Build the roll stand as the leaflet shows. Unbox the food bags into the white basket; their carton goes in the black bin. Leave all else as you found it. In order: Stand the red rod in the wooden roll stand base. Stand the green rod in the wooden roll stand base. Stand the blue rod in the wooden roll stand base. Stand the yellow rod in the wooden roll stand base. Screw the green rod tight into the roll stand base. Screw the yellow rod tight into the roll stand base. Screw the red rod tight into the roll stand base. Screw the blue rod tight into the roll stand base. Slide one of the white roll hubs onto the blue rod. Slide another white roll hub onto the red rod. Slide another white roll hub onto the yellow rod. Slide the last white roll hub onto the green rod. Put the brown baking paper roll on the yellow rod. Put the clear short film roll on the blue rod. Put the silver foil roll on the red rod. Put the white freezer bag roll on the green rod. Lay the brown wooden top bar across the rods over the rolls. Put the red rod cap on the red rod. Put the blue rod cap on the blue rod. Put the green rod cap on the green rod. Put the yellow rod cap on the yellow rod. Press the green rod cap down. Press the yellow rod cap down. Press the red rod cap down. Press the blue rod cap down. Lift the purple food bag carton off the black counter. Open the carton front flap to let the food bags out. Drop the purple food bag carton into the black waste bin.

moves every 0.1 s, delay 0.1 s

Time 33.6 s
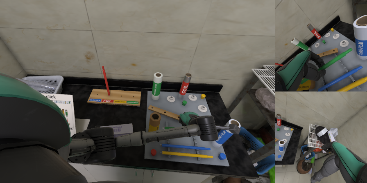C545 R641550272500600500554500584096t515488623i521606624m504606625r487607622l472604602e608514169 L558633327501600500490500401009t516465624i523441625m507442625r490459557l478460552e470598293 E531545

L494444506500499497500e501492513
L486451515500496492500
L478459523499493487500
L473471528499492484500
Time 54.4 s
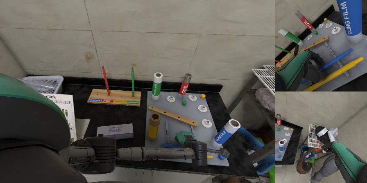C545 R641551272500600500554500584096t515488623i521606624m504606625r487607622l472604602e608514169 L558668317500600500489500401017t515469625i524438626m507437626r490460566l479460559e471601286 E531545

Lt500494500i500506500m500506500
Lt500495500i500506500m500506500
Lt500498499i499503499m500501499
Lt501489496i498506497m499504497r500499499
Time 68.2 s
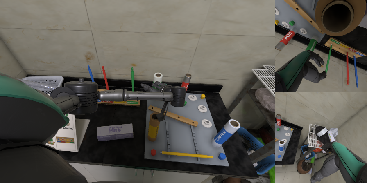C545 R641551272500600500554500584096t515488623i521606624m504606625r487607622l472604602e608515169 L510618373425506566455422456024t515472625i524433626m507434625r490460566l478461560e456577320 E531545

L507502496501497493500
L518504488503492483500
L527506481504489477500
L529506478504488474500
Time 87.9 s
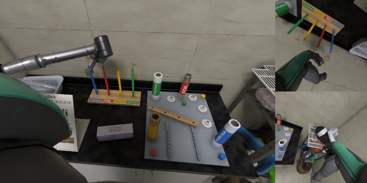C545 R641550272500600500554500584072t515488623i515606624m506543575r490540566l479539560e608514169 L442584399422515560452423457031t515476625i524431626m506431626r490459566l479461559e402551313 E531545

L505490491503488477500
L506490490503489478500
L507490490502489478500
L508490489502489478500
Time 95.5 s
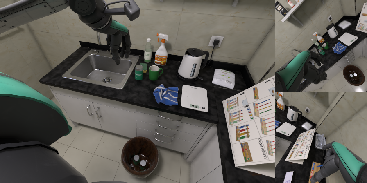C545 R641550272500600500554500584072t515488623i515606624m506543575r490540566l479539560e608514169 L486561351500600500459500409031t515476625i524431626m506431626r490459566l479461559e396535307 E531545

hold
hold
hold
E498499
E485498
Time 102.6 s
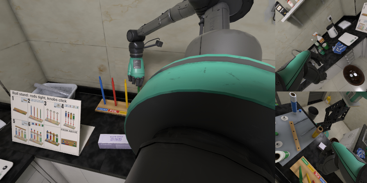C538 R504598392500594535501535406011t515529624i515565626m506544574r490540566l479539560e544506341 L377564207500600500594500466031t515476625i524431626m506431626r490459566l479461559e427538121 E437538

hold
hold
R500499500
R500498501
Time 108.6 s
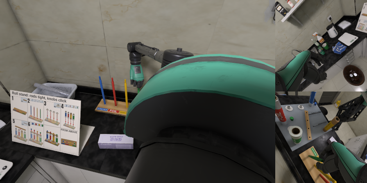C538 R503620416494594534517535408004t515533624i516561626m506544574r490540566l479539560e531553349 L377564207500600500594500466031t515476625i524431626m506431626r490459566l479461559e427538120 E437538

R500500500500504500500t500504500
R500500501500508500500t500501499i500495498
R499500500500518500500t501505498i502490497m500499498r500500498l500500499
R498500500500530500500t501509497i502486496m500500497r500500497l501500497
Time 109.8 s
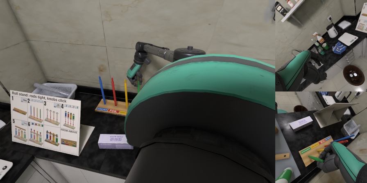C538 R503620417535594501406535496002t514534624i516558626m506544567r490540559l479540553e542549347 L377564207500600500594500466031t515476625i524431626m506431626r490459566l479461559e427537120 E437538

R501500502501561500500m500500497l500501498
R502500502501561500500t504511497m500500497r500501499l500501498
R502500501500561500500
R503500500500560500500
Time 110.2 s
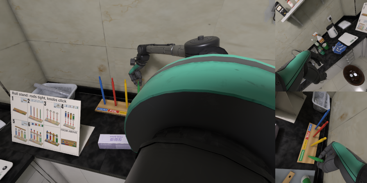C538 R503620418524594475436535569002t514535624i516559626m506544563r490542557l478542551e549541345 L377564207500600500594500466031t515476625i524431626m506431626r490459566l479461559e427537120 E437538

R503500500500560500500m500501499r499501499
R503500499500561499500
R503500498500561499500
R502500497500561499500
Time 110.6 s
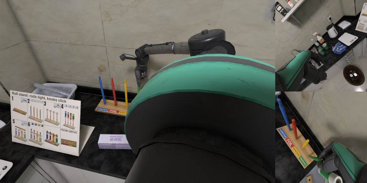C538 R504620418493594467520534592002t514535624i516559626m506545562r490542556l478542551e550538345 L377564207500600500594500466031t515476625i524431626m506431626r490459566l479461559e427537120 E437538

R502500497500561499500
R501500496500561500500
R501500496500561500500
R500500496500561500500
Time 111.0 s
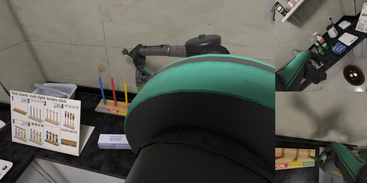C538 R504620417470594485583534544002t514535624i516559626m506545562r490542556l478542551e547543346 L377564207500600500594500466031t515476625i524431626m506431626r490459566l479461559e427537120 E437538

R499500496499561500500
R498500496499561500500
R498500496499561500500e478518502
R497500497500557500500e478513503
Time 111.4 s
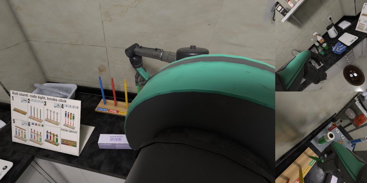C538 R504620417469594513588534466002t514535624i516559626m506545562r490542556l478542551e540551347 L377564207500600500594500466031t515476625i524431626m506431626r490459566l479461559e427537120 E437538

R497500498500536500500
R498500499500514500500
hold
R499500501499500501500
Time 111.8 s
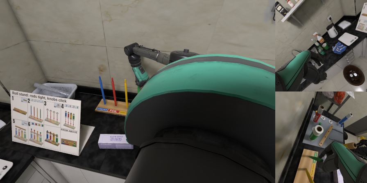C538 R504620417473594520578533447002t515535624i516559626m506545562r490542556l478542551e537553348 L377564207500600500594500466031t515476625i524431626m506431626r490459566l479461559e427538120 E437538

hold
hold
R499500501500497500500t503507498i502491497
R499500501500495500500t501502499i501497499
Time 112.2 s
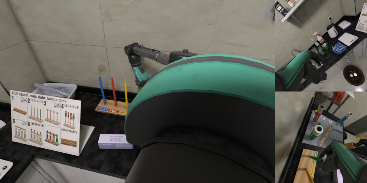C538 R504620417473594519578533447002t515535624i516559626m506545562r490542556l478542551e536553348 L377564207500600500594500466031t515476625i524431626m506431626r490459566l479461559e427538120 E437538

R500500501500489500500t500499500i500501500
R500500502500480500500
R500500503500463500500t500498500i500501500
R500500504500449500500t500497500i500502500
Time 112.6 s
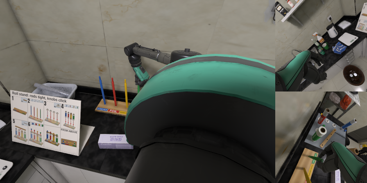C538 R504620417468594511590533472005t515534624i515563626m506545562r490542556l478542551e539552348 L377564207500600500594500466031t515476625i524431626m506431626r490459566l479461559e427538120 E437538

R500500503500441500500t500495500i499504499m500500502r500499501l500499501
R500500503500440500500m500497504r501497503
R499500503499440500500t500497500m500499504r500499506l501498505
R498500503499440500500i500500499m500499507r500499505l501499504
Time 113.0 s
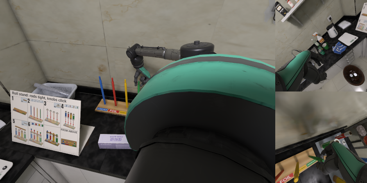C538 R504620417471594483581534548011t515529624i515566625m506543566r490540559l478540553e546545346 L377564207500600500594500466031t515476625i524431626m506431626r490459566l479461559e427537120 E437538

R497500502500440500500i500499500m500501505
R497500501500440500500m500500503r500500502l501499503
R497499501500440500500m500500502r500500502
R496499500500440500500m500500502r500500502l500499502
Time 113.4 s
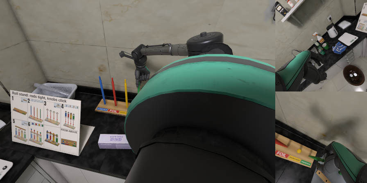C538 R503620418498594466507534594011t515529624i515566625m506543571r490540564l479539558e550539345 L377564207500600500594500466031t515476625i524431626m506431626r490459566l479461559e427537120 E437538

R497499500500440500500m500500502r500500502l500500502
R497500499500440500500m500500502r500500502
R497500499500440500500m500500502
R497500498500439500500
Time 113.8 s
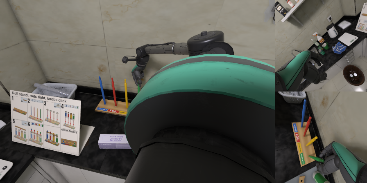C538 R503620418525594476435535567011t515529624i515566625m507543574r490540566l479539559e549540345 L377564207500600500594500466031t515476625i524431626m506431626r490459566l479461559e427537120 E437538

R498500497500439500500
R499500497500439500500
R499500497500439500500
R500500496500439500500
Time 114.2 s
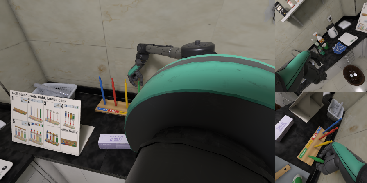C538 R503621417535594502407535494011t515529624i515566625m507543574r490540566l479539559e543548347 L377564207500600500594500466031t515476625i524431626m506431626r490459566l479461559e427537120 E437538

R501500496500440500500e476512504
R502499497500440500500
R502499497500440499500
R503500497500439499500
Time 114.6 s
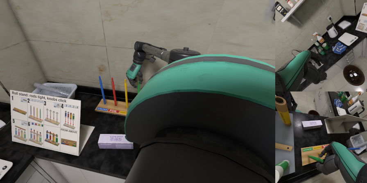C538 R503620416521594527443535426011t515529624i515566625m507543574r490540566l479539559e534553348 L377564207500600500594500466031t515476625i524431626m506431626r490459566l479461559e427538120 E437538

R504500498500439499500
R504499499500443499500
R503499500500458499500
R502500500500476499500
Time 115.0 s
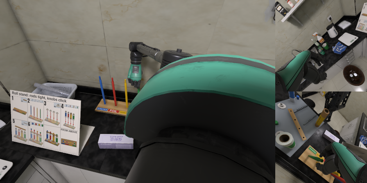C538 R503620416499594535504535406011t515529624i515566625m507543574r490540566l479539559e530553349 L377564207500600500594500466031t515476625i524431626m506431626r490459566l479461559e427538120 E437538

R501500500500490499500
hold
hold
R500500500500500500500
hold
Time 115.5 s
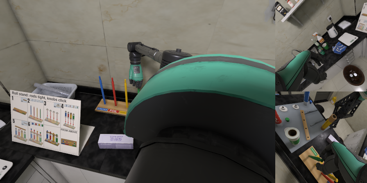C538 R503620416498594534509534407011t515529624i515566625m507543574r490540566l479539559e530553349 L377564207500600500594500466031t515476625i524431626m506431626r490459566l479461559e427538120 E437538

hold
R500504500
R501507499
R501506499
hold
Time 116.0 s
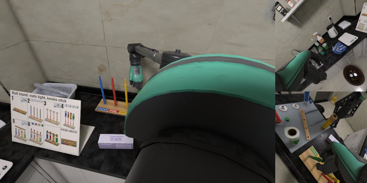C538 R504622416498594534509534407011t515529624i515566625m507543574r490540566l479539559e530554349 L377564207500600500594500466031t515476625i524431626m506431626r490459566l479461559e427538120 E437538

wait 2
Rt500504500i500495500
hold
R500500500500501500500i501494500
R500500500500503500500t500503500i501494500
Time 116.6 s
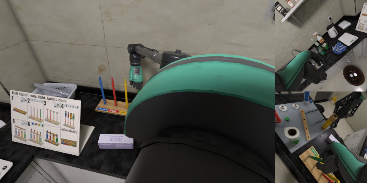C538 R504622416498594534509534407006t515532624i515562626m507543574r490540566l479539559e530554349 L377564207500600500594500466031t515476625i524431626m506431626r490459566l479461559e427538120 E437538

R499500500500505500500t501500500i500498499
R499500500500508500500t501505499i501495498m500500499r500500499l500500499
R499500501500517501500t501509497i501491496m500500497r500500497l500500498
R498500501500529501500t501511497i502490497l501500497
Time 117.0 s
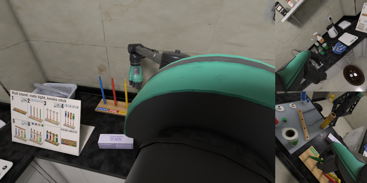C538 R503622416503594534495534406004t515532624i516559625m507544573r490540565l479539558e530554349 L377564207500600500594500466031t515476625i524431626m506431626r490459566l479461559e427538120 E437538

R498500501501543500500m500500497r500500497l501501497
R497500501500554500500i501490497m500500497r500500497
R497499502500559501500i501490497m500500497r500500497l501501498e517495499
R498500503500560501500m500500497r500500497l500500498
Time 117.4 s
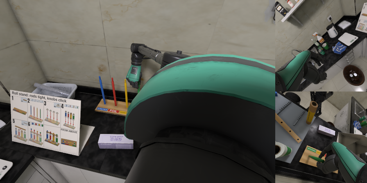C538 R503622416524594525436535432004t514533624i516558625m507544569r490540561l479540555e533554348 L377564207500600500594500466031t515476625i524431626m506431626r490459566l479461559e427538120 E437538

R499500503501559500500
R499500503501559500500t503511497m500500497r500501497l500500498
R500500503500560501500
R500500503500560501500m500500497l500501498
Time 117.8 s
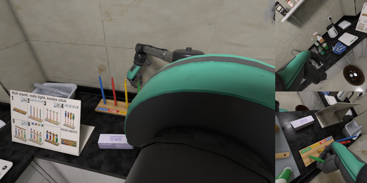C538 R503622417536593503407536493004t514533624i516558625m507544566r490540558l479540553e543549347 L377564207500600500594500466031t515476625i524431626m506431626r490459566l479461559e427538120 E437538

R501500503500560500500
R502500502501560500500m500501498r500501499l500501499
R502500501501560500500
R503500500500559500500
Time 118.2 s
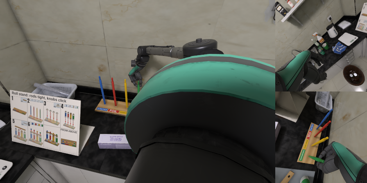C538 R503622418525594476433534566004t514533624i516559625m507545563r490541557l478541551e549541345 L377564207500600500594500466031t515476625i524431626m506431626r490459566l479461559e427538120 E437538

R503500500500559500500r499501499l500501500
R503501499500560499500
R503500498500560499500
R502500498500560500500
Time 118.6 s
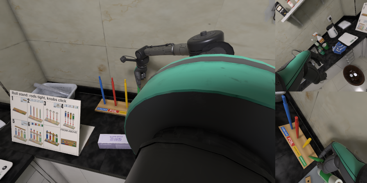C538 R504622418495594466515534593004t514533624i516559625m507545563r490542556l478542551e550539345 L377564207500600500594500466031t515476625i524431626m506431626r490459566l479461559e427538120 E437538

R502500497500560500500
R501500497500560499500t505510497r500501500
R501500496500559499500
R500500496500559500500
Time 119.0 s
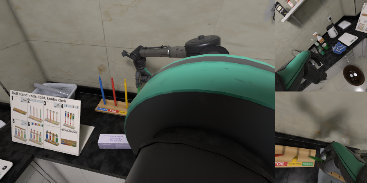C538 R504622418474594479574533559004t514533624i516559625m507545563r490543556l478542551e546545346 L377564207500600500594500466031t515476625i524431626m506431626r490459566l479461559e427538120 E437538

R499500496500560500500e482517503
R499500496499560500500e479517503
R498500497499559500500
R498500497500556500500
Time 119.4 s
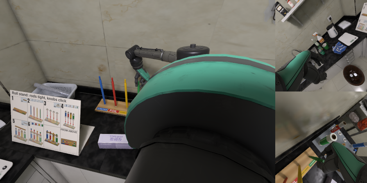C538 R504622417467594506593534484004t515533624i516559625m507545563r490543556l478542551e539552348 L377564207500600500594500466031t515476625i524431626m506431626r490459566l479461559e427538120 E437538

R498500498500536500500
R498500499500515500500
hold
hold
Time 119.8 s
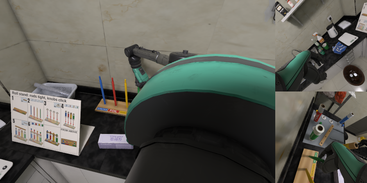C538 R504622416473594520578533447004t516534624i516560625m507545563r490543556l478542551e536554348 L377564207500600500594500466031t515476625i524431626m506431626r490459566l479461559e427538120 E437538

R500500501500497501500t501507498i501492498
R500500501500495501500t500502499i500497499
R500500502500488500500t500499500i500501500
R500500502500480500500t500499500i500501500
